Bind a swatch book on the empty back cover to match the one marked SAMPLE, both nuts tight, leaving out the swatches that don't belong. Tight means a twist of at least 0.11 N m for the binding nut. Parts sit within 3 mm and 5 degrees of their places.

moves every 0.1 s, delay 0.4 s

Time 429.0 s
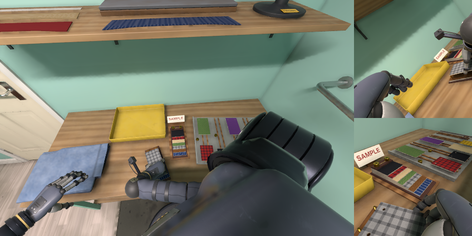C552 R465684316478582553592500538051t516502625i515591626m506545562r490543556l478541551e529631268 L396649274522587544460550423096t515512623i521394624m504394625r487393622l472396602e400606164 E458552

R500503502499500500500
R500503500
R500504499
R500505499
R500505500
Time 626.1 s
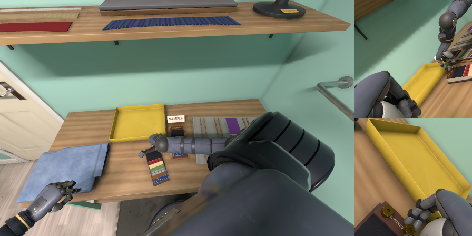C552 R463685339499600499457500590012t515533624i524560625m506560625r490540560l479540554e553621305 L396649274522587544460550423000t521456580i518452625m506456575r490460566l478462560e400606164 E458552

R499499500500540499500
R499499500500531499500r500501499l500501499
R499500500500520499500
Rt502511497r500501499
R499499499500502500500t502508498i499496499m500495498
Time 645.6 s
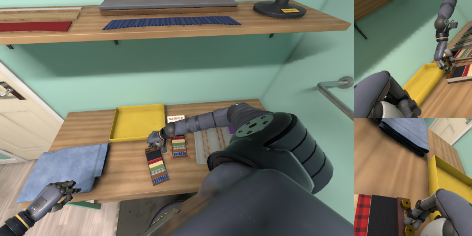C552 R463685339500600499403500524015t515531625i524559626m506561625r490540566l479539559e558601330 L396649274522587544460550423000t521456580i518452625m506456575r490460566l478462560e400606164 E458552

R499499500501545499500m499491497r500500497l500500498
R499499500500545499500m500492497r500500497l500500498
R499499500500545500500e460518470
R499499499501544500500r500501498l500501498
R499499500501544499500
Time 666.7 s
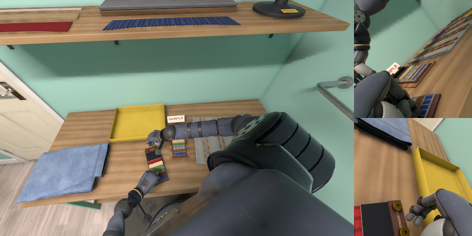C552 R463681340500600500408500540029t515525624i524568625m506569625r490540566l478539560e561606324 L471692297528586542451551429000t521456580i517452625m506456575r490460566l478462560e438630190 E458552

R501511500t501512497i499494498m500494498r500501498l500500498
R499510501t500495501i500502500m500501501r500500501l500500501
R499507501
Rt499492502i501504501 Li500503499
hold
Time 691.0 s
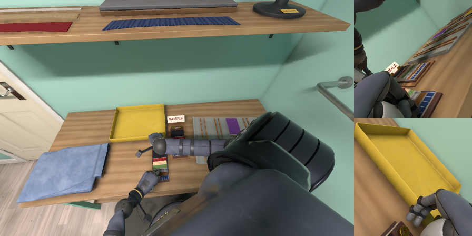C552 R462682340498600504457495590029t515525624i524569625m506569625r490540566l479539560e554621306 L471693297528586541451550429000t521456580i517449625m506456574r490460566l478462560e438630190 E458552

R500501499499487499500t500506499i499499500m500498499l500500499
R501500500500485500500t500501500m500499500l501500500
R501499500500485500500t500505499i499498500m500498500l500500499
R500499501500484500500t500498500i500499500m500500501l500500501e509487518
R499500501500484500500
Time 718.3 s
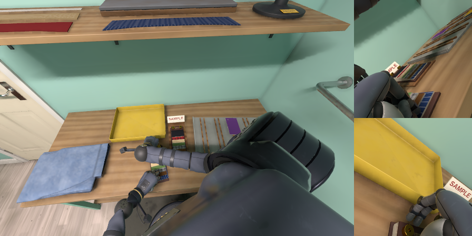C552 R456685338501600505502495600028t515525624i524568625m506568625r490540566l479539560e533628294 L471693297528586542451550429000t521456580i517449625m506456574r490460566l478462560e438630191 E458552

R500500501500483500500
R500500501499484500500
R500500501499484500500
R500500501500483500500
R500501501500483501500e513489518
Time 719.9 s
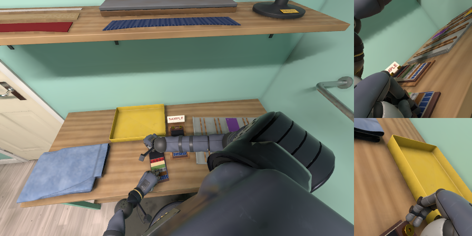C552 R456685338497600503433496574026t515527624i524567625m506567625r490540566l479539560e553618312 L471693297528586542451550429000t521456580i517449625m506456574r490460566l478462560e438630190 E458552

Rt500504500i500496500m500496500
Rt500499500i500498500m501500500
Rt501510497i499496499m500496498r500500499l500500499
Rt502521492i498491496m500491495r500500497l500500497
Rt503530487i498487494m499486493l501500497
R500501501500501500500t503528488i498487495r500500497
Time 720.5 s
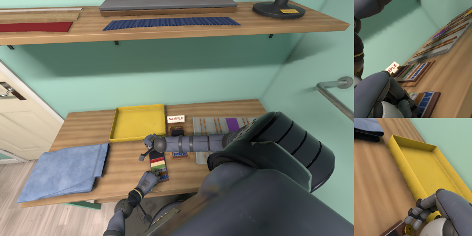C552 R456685338497600503433496574015t515532625i524561626m506561626r490540566l479539560e553618312 L471693297528586542451550429000t521456580i517449625m506456574r490460566l478462560e438630190 E458552

R499500501500507500500r500500497l501501497
R499500501500514500500
R499501501500518500500r500500497
R499501501500519500500r500500497l500500498
R500501501500519499500 L500506500
R500501501500519499500t508527488m499486494r500501498l500500498
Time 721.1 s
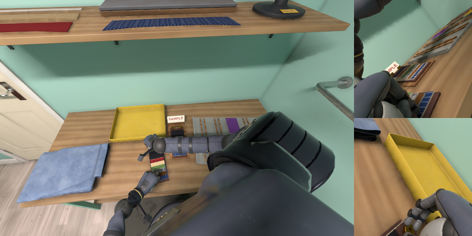C552 R456685338497600503438496578009t515536624i524559624m506560625r490540561l479540555e552619310 L471693297528586542451550429000t521456580i517449625m506456574r490460566l478462560e438630190 E458552

R500501501500512500500
R500501502500505500500
Rt511527488r499501499l500501499
hold
hold
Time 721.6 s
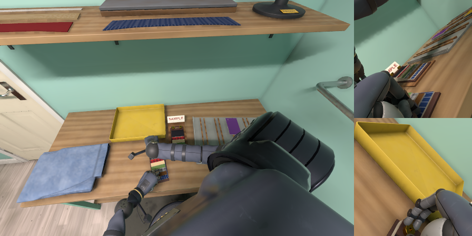C552 R456685338499600504467496594009t510536623i525559624m506561625r490541558l479540552e545625301 L471693297528586542451550429000t521456580i517450625m506456574r490460566l478462560e438630191 E458552

R499501502500507500500t511527488i497488495m500486493r500501499l500501499
R499501502500514500500e486504492
R499501501500518500500
R499501501500518500500t512527487i496487495r500501499
R499501501500513500500
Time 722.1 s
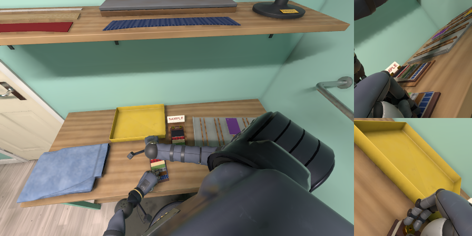C552 R456685338499600504470496595009t511536623i525559625m505560625r490542557l478541551e544626300 L471693297528586542451550429000t521456580i517450625m506456574r490460566l478462560e438630191 E458552

hold
Rt512527488
hold
R500501502500501500500
R499501502500507500500
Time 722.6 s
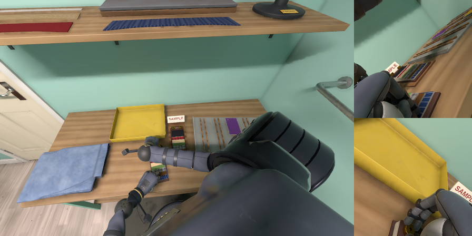C552 R456686338500600505496495600009t512536623i524560625m505560625r490543556l478542550e537628295 L471693297528586542451550429000t521456580i517450625m506456574r490460566l478462560e438630191 E458552

R499501501500515500500
R499501501500519500500t512528488
R499501501500519500500
R499501501499512500500
R499501501499505499500
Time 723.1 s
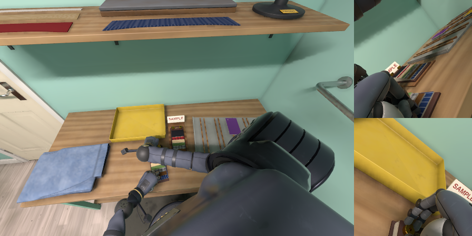C552 R456686338500600505502495600010t513535623i524560625m505560625r490543556l478542550e535628294 L471693297528586542451550429000t521456580i517450625m506456574r490460566l478462560e438630191 E458552

hold
R500501501t513528487i497485494
R500501501500501500500
R500501501500507500500e493500501
R499501501500515500500
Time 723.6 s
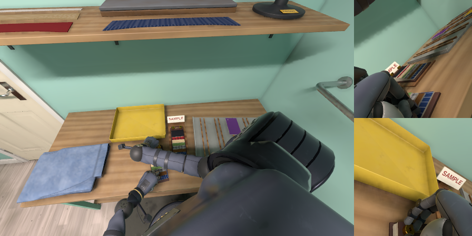C552 R456686338501600504523496597010t513535624i524560625m505560625r490543556l478542550e527629290 L471693297528586542451550429000t521456580i517450625m506456574r490460566l478462560e438630191 E458552

R499502501500519500500t505527488
R500502498499519500500t491512495i498491497m500489495 Li499497500
R500500496499512500500i498490497m500490496 Li499496501
Rt491510495m500489495
Rt491511495i498489496 Li499496501
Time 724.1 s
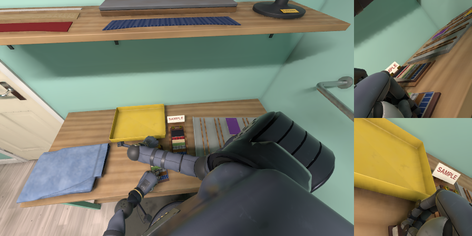C552 R456685339502600505536495593000t528551617i523556623m505556623r490543556l478542550e524629290 L471693297528586542451550429000t521456580i517450625m506456574r490460566l478462560e438630190 E458552

Ri498488495m499488494 Li499495501
R500500500500500500500
Rt491512494
Ri499487495 Li499496500
Rm501490495
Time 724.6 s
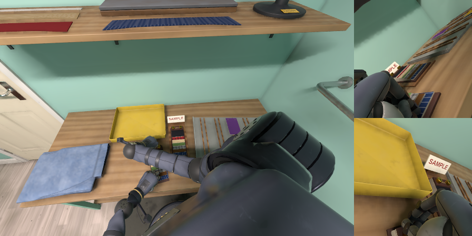C552 R456685339502600504549495587000t528551618i522557625m506556624r490543556l478542550e518628288 L471693297528586541451550429000t521456580i517450625m506456574r490460566l478462560e438630190 E458552

hold
R499500500500500500500i498485494
hold
Ri498486495
hold
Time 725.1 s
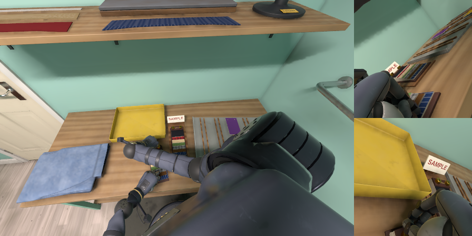C552 R456685340502600505550495587000t526552618i523558625m506552623r490543556l478542550e518628288 L471693297528586542451550429000t521456580i517450625m506456574r490460566l478462560e438630190 E458552

Rt496509493i498487495
R498501497t495502497i499492497m499498499r500499502l500499501
R497501494499499500500t492485502i500503500m499508501r500499503l501498505
R497501494t490473505i501513502m500516503r500499506 Li499496501
Rt490472506i501514502m500516503r500499505l501498507
R500504498499500500500t492471507i501509501m500511502
Rt494475506i500502500r500500502 Li499496500
Rt496485503i500499499m500501500r500500502
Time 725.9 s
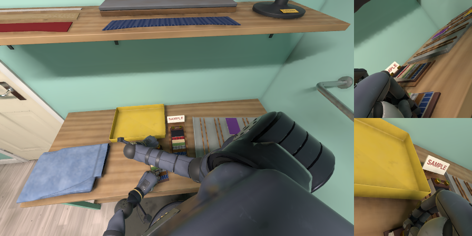C552 R456685339502600505550494587000t525551617i522558625m506553623r490542557l478541552e518628288 L471693297528586542451550429000t521456580i517450625m506456574r490460566l478462560e438630190 E458552

Rt501501500r500500502
Rt502507500m500499500r500500502
R500499500t502507500i500499500 Li499496501
R500494501r500499501
R501489501r500499501
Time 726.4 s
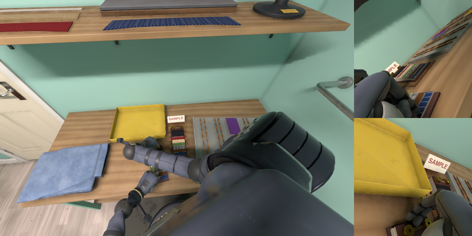C552 R456685338502600504550495587038t513517624i523570627m506569626r490541563l479539559e518628288 L471693297528586542451550429000t521456580i517449625m506456574r490460566l478462560e438630190 E458552

R501491501t500502500i500499499 Li500498500
hold
R500500501
Li500499500
R499500501500499500500
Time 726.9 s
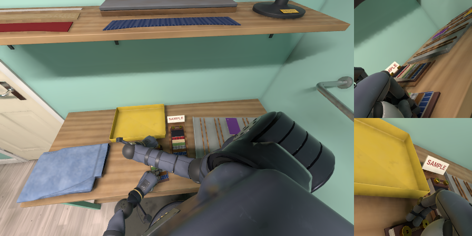C552 R456683338502600504549495587030t515524624i523569626m506568626r490540566l479539559e519628288 L471693297528586542451550429000t521456580i517449626m506456574r490460566l478462560e438630191 E458552

R498501500499494500500
R497501500499488500500
R499501500500484500500
R500501500500484500500
R500500500500484500500
R500500501500484500500 Li499497500
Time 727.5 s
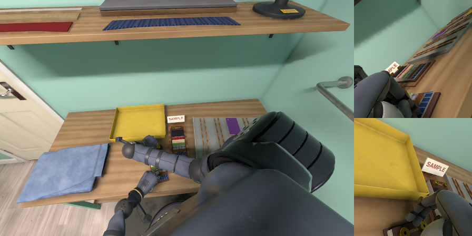C552 R455682338502600504546496589028t515525624i523568625m506568626r490540566l479539559e519628288 L471693297528586542451550429000t521456580i517450625m506456574r490460566l478462560e438630191 E458552

R501501501500484500500
R500501501500484501500e520498511
R500501501500483501500
R501500501499484500500
R500500500499484500500
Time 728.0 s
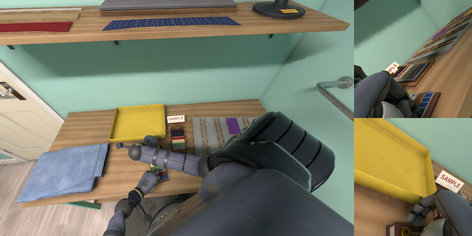C552 R455682338501600504519495598028t515525624i523568625m506568626r490540566l479539559e528629291 L471693297528586542451550429000t521456580i517450625m506456574r490460566l478462560e438630191 E458552

R500500501500484500500
R500501502500484500500
R500501501500484500500
R500500501500484501500
R501500501500484501500
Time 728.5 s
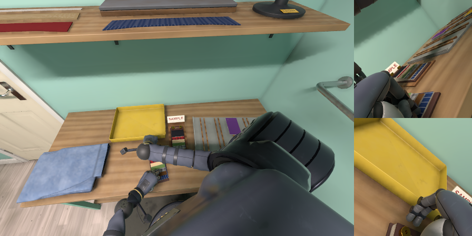C552 R455682338500600504489496599028t515525624i523568625m506568626r490540566l479539559e538628296 L471693297528586542451550429000t521456580i517450625m506456574r490460566l478462560e438630191 E458552

R501501501499484500500 Li499497500
R500501501499484500500t500501500i500499500m500499500
R500504502500490500500t500503500i500498500m500497499
R500509501500496500500t500501500i500499500m500499500e502497505 Li499497500
R500510500 Li499496500
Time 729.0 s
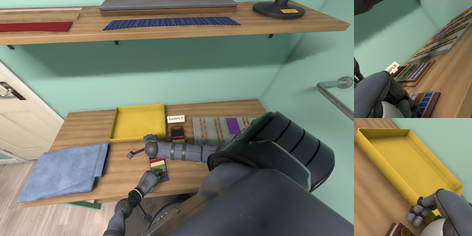C552 R455682338498600505460495592028t515525624i523568625m506568626r490540566l479539559e546625302 L471693297528586542451550429000t521456580i517450625m506456574r490460566l478462560e438630191 E458552

R500506501m500501500
hold
hold
Rt500502500i500497500m500497500
Rt500504500i500496500m500495500
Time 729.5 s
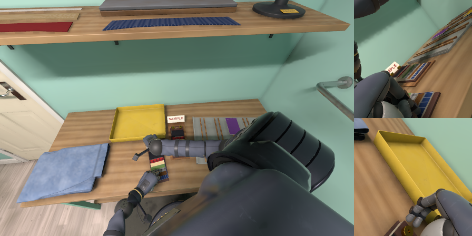C552 R455685338498600504446496584025t515527624i523567625m506567625r490540566l479539559e549622306 L471693297528586542451550429000t521456580i517450625m506456574r490460566l478462560e438630191 E458552

Ri500495500
Rt500504500i500495500m500495500
Rt500503500i500495500m500495500
R500501501t500503500i500495500m500495500
Rt500504499i500498499m500498499
Rt502515495i499493497m500494496r500500498l500501498
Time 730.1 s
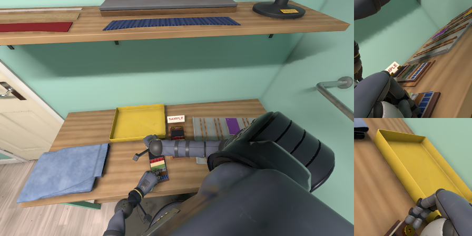C552 R455685338498600504446496584018t515530624i523563625m506563625r490540566l479539559e549622306 L471693297528586542451550429000t521456580i517450625m506456574r490460566l478462560e438630191 E458552

Rt503526490i498489495m499489494r500500497
Rt503528489i498487495m499487494r500500497l501500497
R499501501500501500500t503527489i497486495m499487494r500500497l501501498
R499501501500505500500r500500497l501501498
R499501501500510500500r500500497l500500498
R500501501500513500500r500500497l500500498
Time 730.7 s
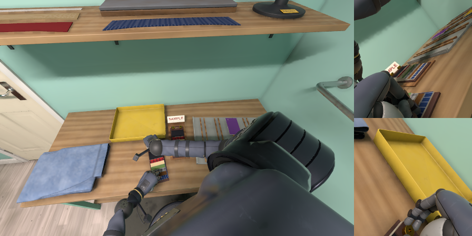C552 R455685338498600504446496584012t515533624i524559625m506560625r490540564l479539558e549622306 L471693297528586542451550429000t521456580i517450625m506456574r490460566l478462560e438630191 E458552

R500501501500514500500
R500501501500514500500t506527489r500501497l500501498
R500501501500513500500
R500501501500508500500
Rt509527489m500486494r499501499l500501499
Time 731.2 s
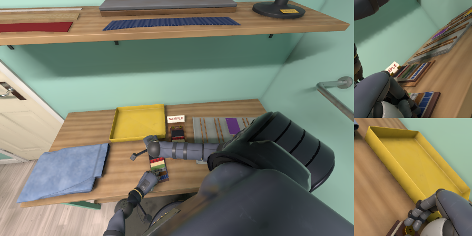C552 R455685338498600504457496590011t513533624i523559625m506559625r490540560l479540554e546624302 L471693297528586542451550429000t521456580i517449625m506456574r490460566l478462560e438630191 E458552

hold
hold
Rm498486493r500502499
Rt510527489
R500502501
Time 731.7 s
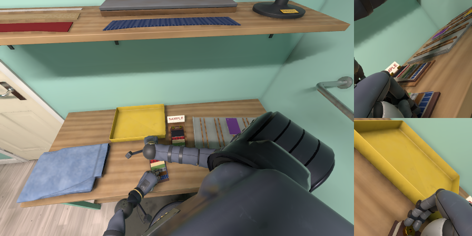C552 R455685338498600504473496596010t511534624i523558625m507560625r490541557l478541552e542627298 L471693297528586542451550429000t521456580i517449625m506456574r490460566l478462560e438630191 E458552

Li500497500
hold
Rt511527488i498486494
hold
R500501502500502500500
R500501502500508499500t504526489m501487494
R500501501500514499500
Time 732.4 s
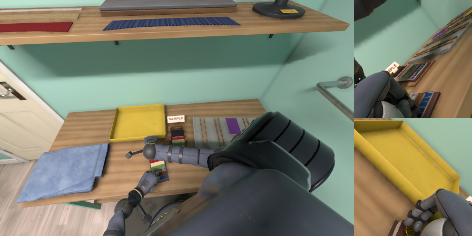C552 R455685338498600504473496596010t512534624i523558625m504559625r490543556l478542551e542627298 L471693297528586542451550429000t521456580i517449625m506456574r490460566l478462560e438630191 E458552

R500501501500512500500 Li499497500
hold
Rt498523490i496489496m500485493
Rt496523490m500485492
Rt496518492i498491496m500488494
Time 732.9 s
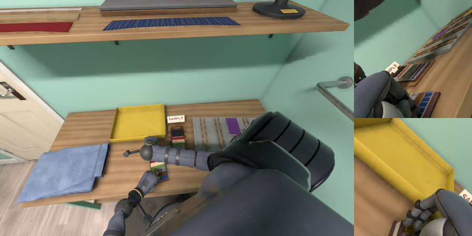C552 R455685338500600504485496599009t519534624i525557624m506560625r490543556l478542551e539628296 L471693297528586542451550429000t521456580i517449625m506456574r490460566l478462560e438630191 E458552

Rt498507498i500496498m499495498
Rt500499500i501500500m499500500
Rt500499500i500502500m499502500
Rt500498500i500503500m500503500
Rt500497500i500504500m500504500
Rt496491500i500509500m500507499r500499502l500499503
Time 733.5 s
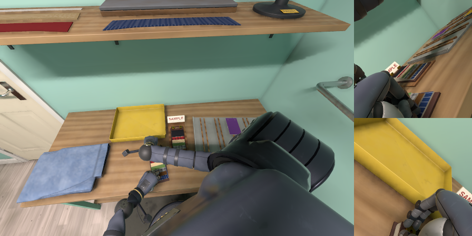C552 R455686338499600505488495599007t522536623i524556624m506560625r490543556l478542551e538628295 L471693297528586542451550429000t521456580i517449625m506456574r490460566l478462560e438630191 E458552

Rt495492501m500505500r500499505l502498505
Rt494495501i499505501r500498507l500499503
Rt496498501i499502501l501498503
Rm501500500r499500503l501499503
Rr500500502l501499503
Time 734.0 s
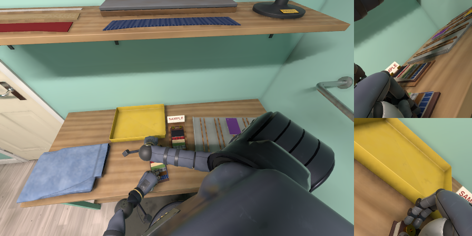C552 R455686338500600504488496599018t522531623i525562625m506566625r490543556l478541552e538628295 L471693297528586542451550429000t521456580i517449625m506456574r490460566l478462560e438630191 E458552

Rt499500500r500500502
Rl500500501
Rr500499501l500500501
R500500501500499500500r500499501
R500496501498493499500
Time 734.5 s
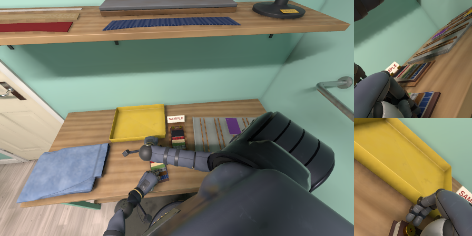C552 R455686338499600504488496599028t515525625i524568625m507569625r490541565l479539559e538628295 L471693297528586542451550429000t521456580i517449625m506456574r490460566l478462560e438630191 E458552

R500491502495486499500e514494517
R505490504496482500500e522491521
R512493505498481500500e528489519
R520496505499481500500e534486518
R525498507500481500500e538483519
R524501507500481500500e535481519
R518501506500481500500e528481519 Li500498500
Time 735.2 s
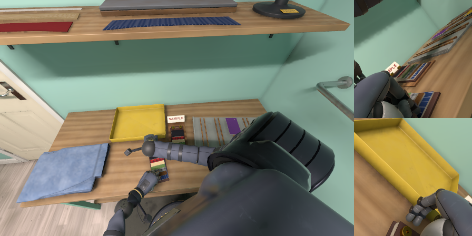C552 R456682339500600500471500596028t515525625i524568625m507569625r490540566l479539559e543626300 L471693297528586542451550429000t521456580i517449625m506456574r490460566l478462560e438630191 E458552

R509500504499483500500e518483517
R503500502499484500500e511486516
R500501501500485501500
R500501501500485501500
R500500501500490500500 Li499497500
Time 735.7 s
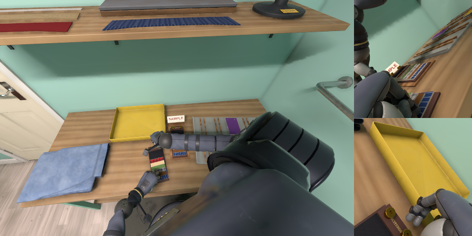C552 R467681341500600501439500580028t515525625i524568625m507569625r490540566l479539559e560617310 L471693297528586542451550429000t521456580i517450625m506456574r490460566l478462560e438630191 E458552

R500500501
hold
hold
hold
hold
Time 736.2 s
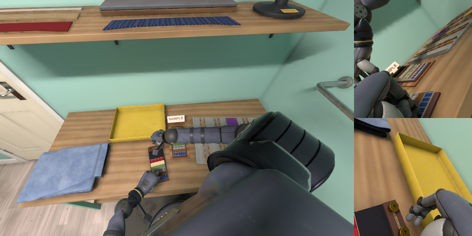C552 R468681342500600501421500561028t515525625i524568625m507569625r490540566l479539559e564611317 L471692297528586542451550429000t521456580i517450625m506456574r490460566l478462560e438630190 E458552

R500507501501503502500t500501500m500499500
R500512500502506503500
R501511499502507502500
R500506499501507501500
hold
R500502501
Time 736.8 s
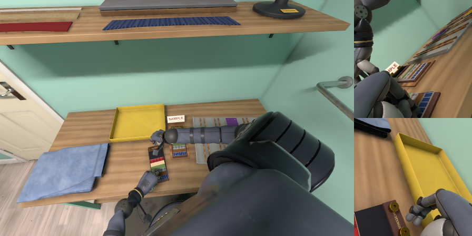C552 R468682342499600501422498562028t515526625i524568625m507568625r490540566l479539559e564611316 L471693297528586542451550429000t521456580i517450625m506456574r490460566l478462560e438630190 E458552

hold
Rt500505500i500495500m500496500
Rm500495500
Rt500505500i500494500m500495500
Ri500494500m500495500
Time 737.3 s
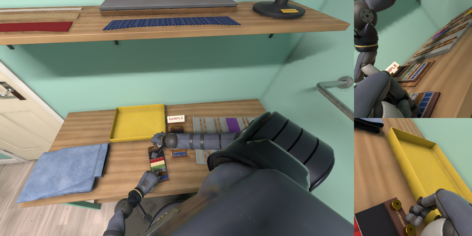C552 R468685341497600503428496569027t515526625i524568625m507568625r490540566l479539559e564615311 L471693297528586542451550429000t521456580i517449625m506456574r490460566l478462560e438630191 E458552

Rt500500499i500494500m500495500
Ri500493500m500495500
Ri499493500m500494500
Ri499497499m500499499
Rt501511497i498493497m499494497r500500499l500501499 L499506499
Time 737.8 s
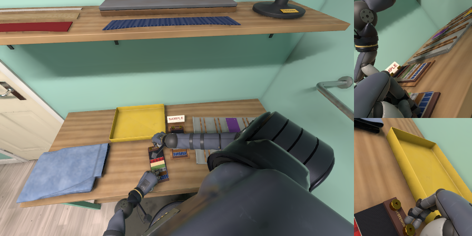C552 R468685341497600503428496569017t515530625i524562626m507562625r490540566l479539559e563615311 L471693297528586542451550429000t521456580i517449625m506456574r490460566l478462560e438630191 E458552

Rt502523493i497488495m499489494r500500497l501500498
Rt503530488i497484493m499484492l501500497
Rr500500497l501500497
Ri497486494r500500497
Ri496488494r500500497l500500498
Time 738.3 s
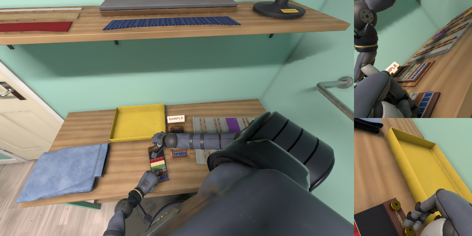C552 R468685341497600503428496569011t515531624i524555626m506559625r490540566l479539559e564615311 L471693297528586542451550429000t521456580i517449625m506456574r490460566l478462560e438630190 E458552

Rm499483491r500500497l500500498
R500501501499501500500i495487494r500500497l500500498
R500501501499506500500 Li500499500
R500501502500511500500t502525489i496488495m503484492r500501498l500501498
R500501502500514500500t502524489
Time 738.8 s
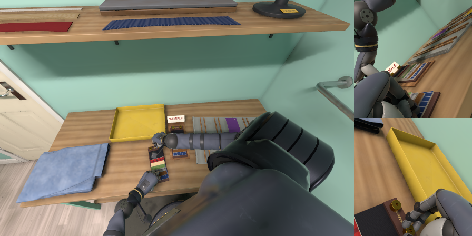C552 R468685341497600503428495569007t515535623i526553625m506559626r490540561l479539555e564615311 L471693297528586542451550429000t521456580i517449625m506456574r490460566l478462560e438630191 E458552

R500501502500514500500
R499501503500511500500t501524489i495486494m501482491r500501499l500501499
R499502504500507500500t501518492i496491496
R499504506501505499500 Li500500499
R500505506501505499500i498492496r499501499l500501499 Li500501499
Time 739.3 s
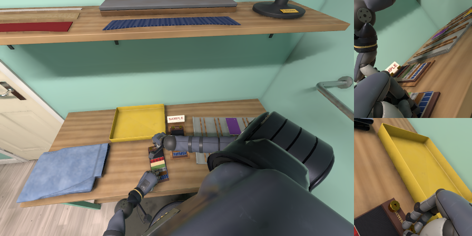C552 R468685341497600503437496578000t517539622i525552625m504558626r490541557l479540552e562618307 L471693297528586542451550429000t521456580i517449625m506456574r490460566l478462560e438630191 E458552

R501505507500505499500
R501505507500505500500r499502499e496501499 Li500502499
R499502502500500500500 L499501502500500500500
hold
R499502502t503518491 Li500501499
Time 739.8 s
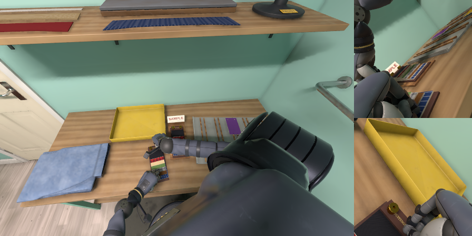C552 R467684340497600503449496586000t514545620i522546623m499560628r490542556l478541551e559621303 L471693298528586542451550429000t521456580i516448626m506456575r490460566l478462560e438630191 E458552

Ri496492496
hold
R499501501 Li500499500
hold
Ri497490495
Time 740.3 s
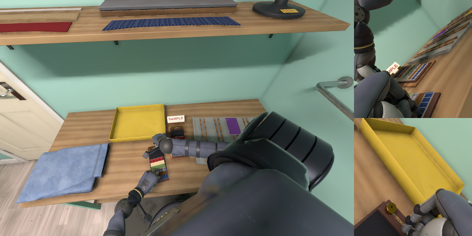C552 R467684340498600503450496587000t515546620i524546623m500558626r489543556l478542551e559621302 L471692297528586542451551429000t521456580i517451625m506456575r490460566l478462560e438630190 E458552

Rt507515493 Li500499500
hold
Rm504488494 Li500498500
R499500500500500500500i501493497
Rt507515492i502494497
